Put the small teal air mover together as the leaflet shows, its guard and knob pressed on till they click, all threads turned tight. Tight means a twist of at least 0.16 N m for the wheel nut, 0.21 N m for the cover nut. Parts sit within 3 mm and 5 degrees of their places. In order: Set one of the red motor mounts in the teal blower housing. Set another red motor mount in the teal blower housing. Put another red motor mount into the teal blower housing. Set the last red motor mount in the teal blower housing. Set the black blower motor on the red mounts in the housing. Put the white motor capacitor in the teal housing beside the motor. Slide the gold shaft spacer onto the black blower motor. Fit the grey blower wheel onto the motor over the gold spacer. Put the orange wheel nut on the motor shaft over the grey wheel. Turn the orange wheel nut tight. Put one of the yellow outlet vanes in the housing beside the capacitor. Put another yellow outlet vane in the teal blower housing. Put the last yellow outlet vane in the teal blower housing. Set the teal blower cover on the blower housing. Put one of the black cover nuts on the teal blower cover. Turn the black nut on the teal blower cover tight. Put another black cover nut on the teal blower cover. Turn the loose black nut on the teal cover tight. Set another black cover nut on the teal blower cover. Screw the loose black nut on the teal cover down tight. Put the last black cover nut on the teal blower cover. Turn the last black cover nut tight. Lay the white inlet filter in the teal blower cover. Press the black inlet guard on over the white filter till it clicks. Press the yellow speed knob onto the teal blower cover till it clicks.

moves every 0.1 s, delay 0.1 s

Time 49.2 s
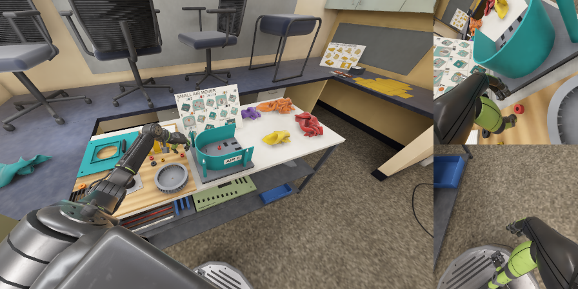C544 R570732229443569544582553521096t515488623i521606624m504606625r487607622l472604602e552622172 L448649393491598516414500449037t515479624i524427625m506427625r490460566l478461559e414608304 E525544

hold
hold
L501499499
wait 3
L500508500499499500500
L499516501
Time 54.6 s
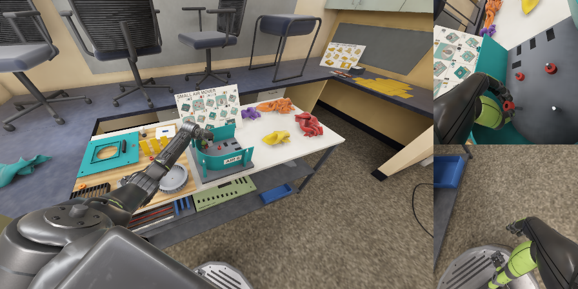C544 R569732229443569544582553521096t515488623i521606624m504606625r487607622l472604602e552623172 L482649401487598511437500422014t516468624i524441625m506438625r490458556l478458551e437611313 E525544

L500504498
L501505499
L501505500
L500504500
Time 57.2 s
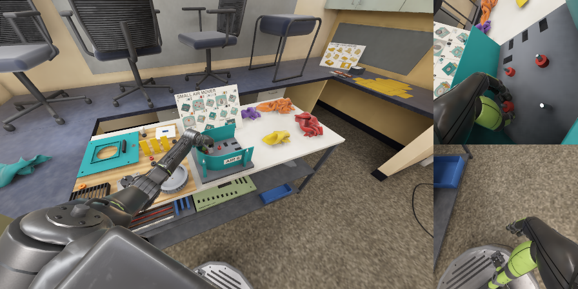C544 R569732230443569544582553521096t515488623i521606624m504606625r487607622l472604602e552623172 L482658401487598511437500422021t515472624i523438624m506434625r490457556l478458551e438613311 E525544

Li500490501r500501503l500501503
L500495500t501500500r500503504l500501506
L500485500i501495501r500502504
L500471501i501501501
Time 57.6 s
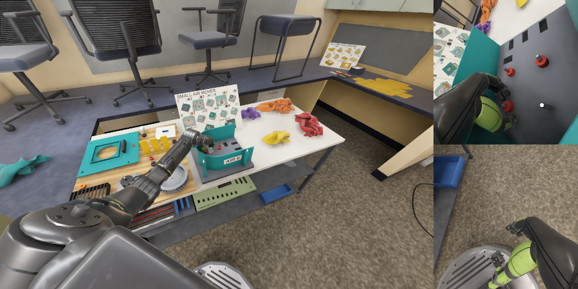C544 R569732229443569544582553521096t515488623i521606624m504606625r487607622l472604602e552623172 L482657400487598511437500422035t515478624i523426625m506430625r490460562l478461557e438613311 E525544

L500459500t500499500i500504500r500500502
L498452499i500505500r500500502
L493449499500499500500
L488455498500497500500t500502500i500499500m500497500l501500500
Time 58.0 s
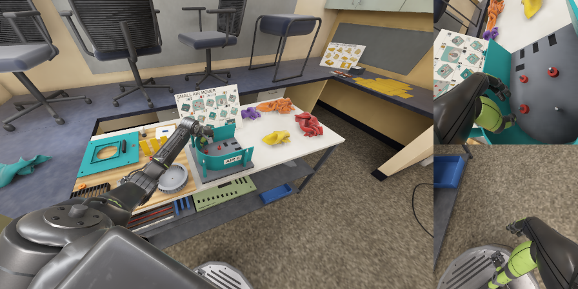C544 R569732229443569544582553521096t515488623i521606624m504606625r487607622l472604602e552623172 L481640400487598512437501422032t515477624i524429626m506430625r490460566l478461559e436610313 E525544

L483466498500493499500
L482479497499489498500
L483487498499485497500
L484493498499483497500
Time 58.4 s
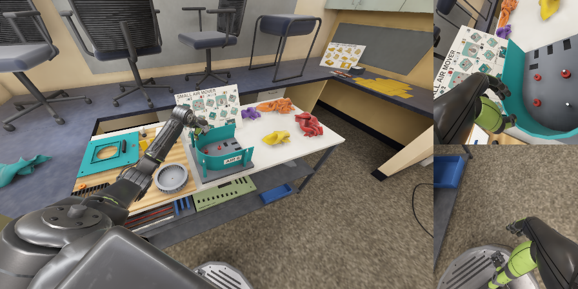C544 R570732229443569544582553521096t515488623i521606624m504606625r487607622l472604602e552623172 L475628399487599510445501417036t515479624i524428626m506427625r490460566l479461559e432607315 E525544

L483495498499482497500
L482497497499482497500
L481499497500482497500
L479500497500482497500
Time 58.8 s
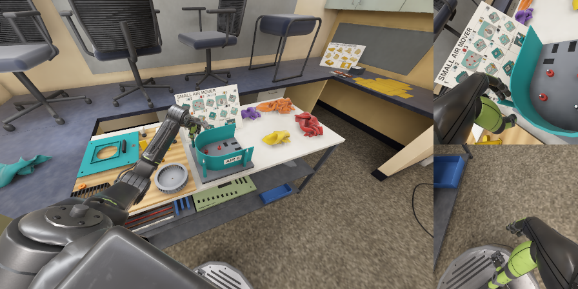C544 R570732229443569544582553521096t515488623i521606624m504606625r487607622l472604602e552623172 L467626398490599506472503404037t515479624i524428626m506427625r490460566l479461559e430608313 E525544

L477501496499483497500
L477502496499483497500
L477502497499482497500
L477503497499482497500
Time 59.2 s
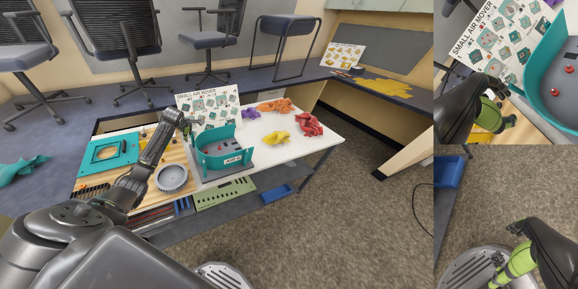C544 R570732229443569544582553521096t515488623i521606624m504606625r487607622l472604602e552623172 L457627397494600503498503400037t515479624i524428626m506427625r490460566l479461559e429611310 E525544

L477502497500482498500
L477503496500482498500
L477502496499483497500
L476503496499483497500
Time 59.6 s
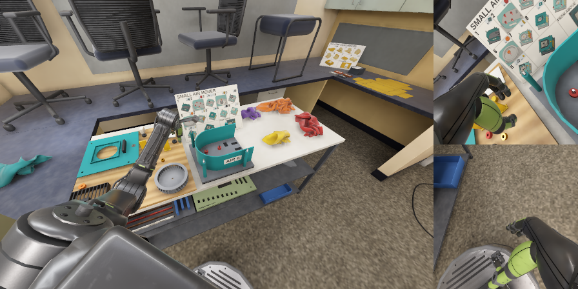C544 R570732229443569544582553521096t515488623i521606624m504606625r487607622l472604602e552623172 L448628395498600501525502403037t515479624i524428626m506427625r490460566l479461559e428612308 E525544

L476503496501483498500
L477502496502482498500
L478502496502482498500
L477503496502482498500
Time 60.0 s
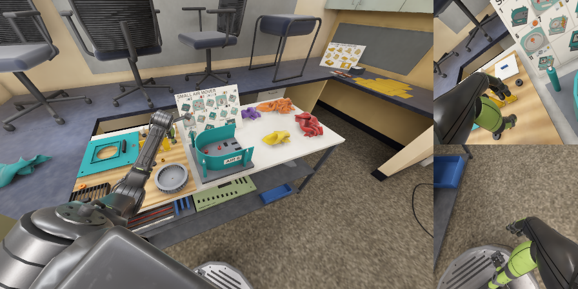C544 R570732229443569544582553521096t515488623i521606624m504606625r487607622l472604602e552623172 L437629394502600503549502413037t515479624i524428626m506427625r490460566l479461559e427614305 E525544

L477503496502482499500
L477502496502483499500
L477502496502483498500
L477503496502482498500
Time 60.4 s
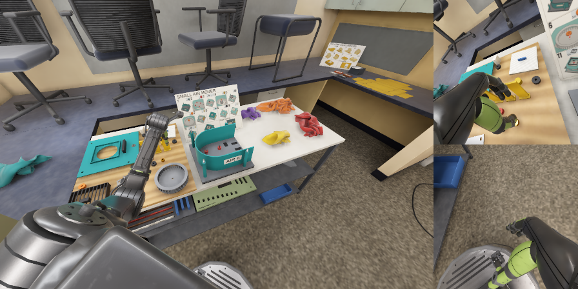C544 R570732229443569544582553521096t515488623i521606624m504606625r487607622l472604602e552623172 L427631392503600507570502429037t515479624i524428626m506427625r490460566l479461559e427615304 E525544

L478502496502482498500
L478502496502482499500
L477502496502482499500
L478503496503483498500
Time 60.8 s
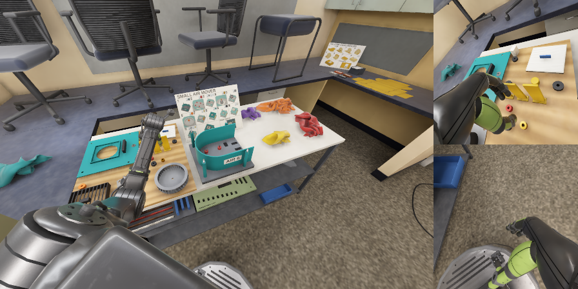C544 R570732229443569544582553521096t515488623i521606624m504606625r487607622l472604602e552623172 L417632391504599511587502450037t515479624i524428626m506427625r490460566l479461559e428616303 E525544

L478503496503483498500
L480505496502482498500
L483507497502482498500
L486515497502486499500
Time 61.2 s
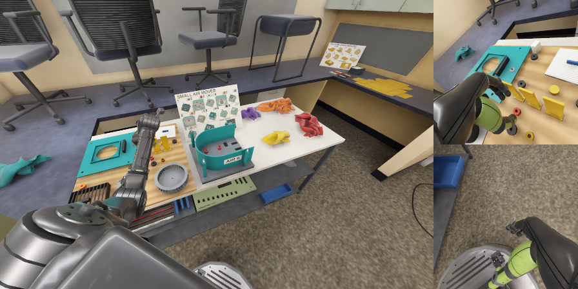C544 R570732229443569544582553521096t515488623i521606624m504606625r487607622l472604602e552623172 L408634389504599516597500475037t515479624i524428626m506427625r490460566l479461559e429616304 E525544

L488527498501492500500
L492532498
L497528499
L500518499
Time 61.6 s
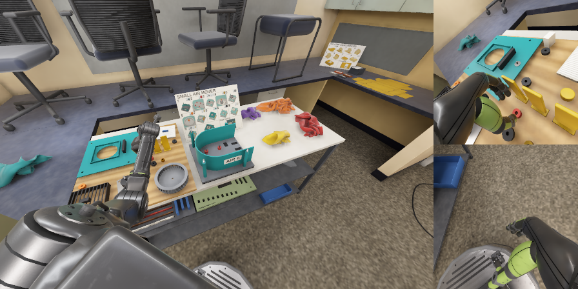C544 R570732229443569544582553521096t515488623i521606624m504606625r487607622l472604602e552623172 L404644389503599517599500485037t515479624i524428626m506427625r490460566l479461559e430617302 E525544

L501508499
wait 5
L501498500
hold
hold
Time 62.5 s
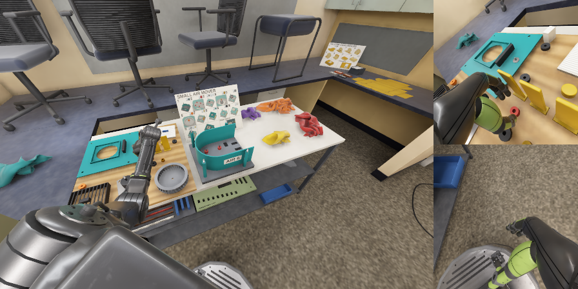C544 R570732229443569544582553521096t515488623i521606624m504606625r487607622l472604602e552623172 L404649388502598517599500485037t515479624i524428626m506427625r490460566l479461559e431618301 E525544

hold
L501508500500499500500
L502517500501498500500
L502519500
L501516500500500500500t500495500i500506500m500505500
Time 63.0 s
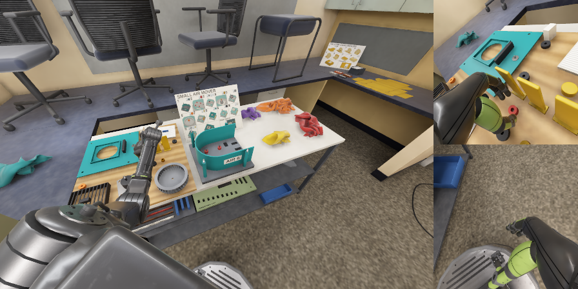C544 R570732230443569544582553521096t515488623i521606624m504606625r487607622l472604602e552623172 L404652389502598517599500486037t515479624i524428626m506427625r490460566l479461559e432619301 E525544

L501512500e498500499
L501508500i500506500m500505500
L500503500t500497501i500506500m500505500
Lt500497501i500506500m500505500
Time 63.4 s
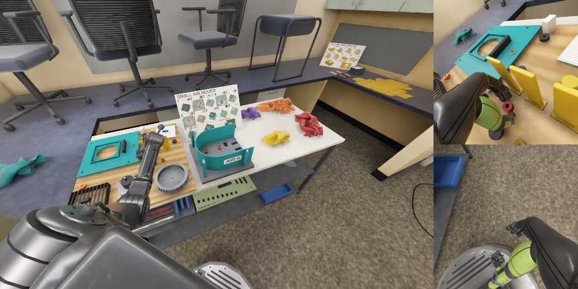C544 R570732229443570544582553521096t515488623i521606624m504606625r487607622l472604602e552623172 L404659389502598517599500486027t515474624i524433626m506432625r490460566l479461559e432619300 E525544

Lt500496500i500506500m500505500
Lt500494500i500506500m500505500
Lt500494500i500506500m500505500
Lt500495500i500506500m500505500
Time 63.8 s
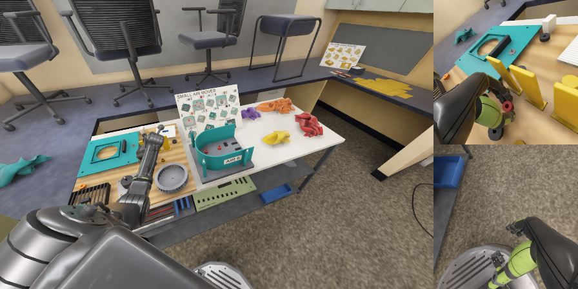C544 R570732230443569544582553521096t515488623i521606624m504606625r487607622l472604602e552623172 L404659389502598518599500486017t515470625i524440626m506437625r490460566l479461559e432619300 E525544

Lt500497499i500502499m500502499
Lt500492497i499503498m500503498r500500499l500500499
Lr500500498
Lt500497500i500501500m500501500r500500499
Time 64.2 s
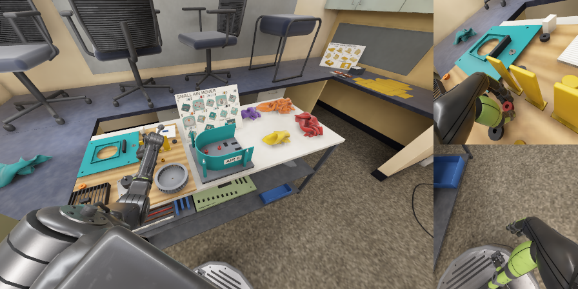C544 R570732230443569544582553521096t515488623i521606624m504606625r487607622l472604602e552623172 L404659389502598518599500486014t515470625i524443626m507439625r490460566l479461559e432619300 E525544

Lt500502501i500499501m500499501r500500501l500500501
Lt500504501i500497501m500497501l500500501
Lt500506500i500495500m500494500
Lt500514499i500484499m500485500
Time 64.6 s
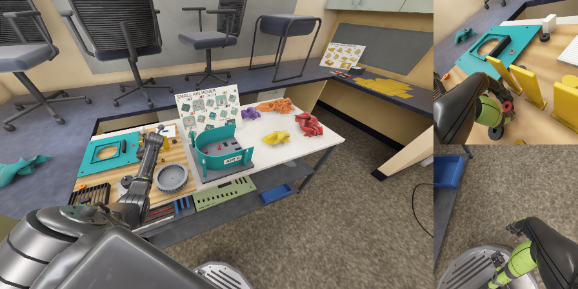C544 R570732230443569544582553521096t515488623i521606624m504606625r487607622l472604602e552623172 L404659389502598518599500486017t515471625i524441626m507438626r490460566l479461559e432619300 E525544

Lt500508499i500487499m500484499
Lt500504499m499486499
hold
Lm500502501
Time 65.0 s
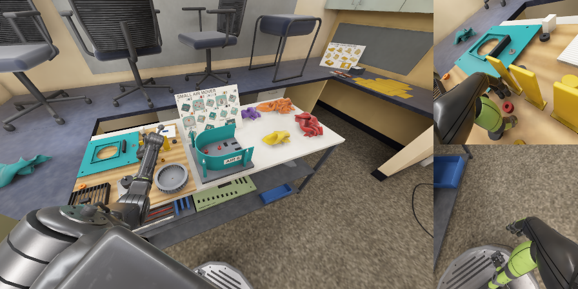C544 R570732229443569544582553521096t515488623i521606624m504606625r487607622l472604602e552623172 L404659389502598518599500486041t515481625i524427625m506422625r490460566l479461559e432619300 E525544

L500498500t500499500m500506501
L500491500m501507501
L500483500501499500500m500506500
L500472501m500502500
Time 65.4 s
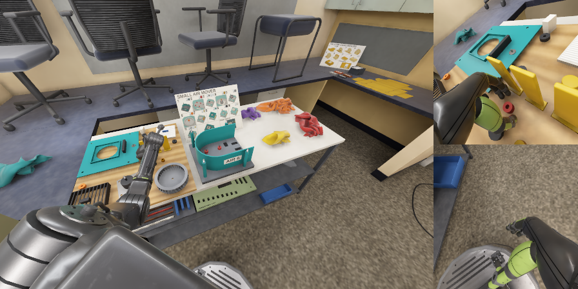C544 R570732229443569544582553521096t515488623i521606624m504606625r487607622l472604602e552623172 L404659389502598517599500486040t515480624i524427625m506424625r490460566l479461559e432619300 E525544

L500468500
L501475499
L502488499499501500500
L501502500
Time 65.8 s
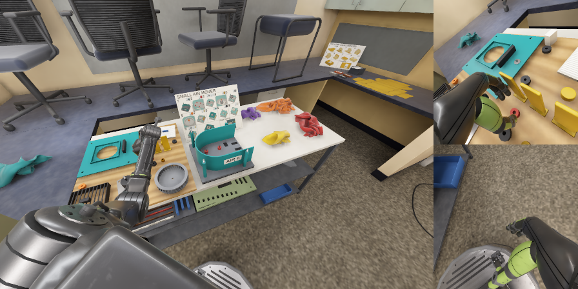C544 R570732229443569544582553521096t515488623i521606624m504606625r487607622l472604602e552623172 L404647389502598519599500487038t515480624i524427625m506427625r490460566l479461559e431618302 E525544

L501511500
L501510499
hold
hold
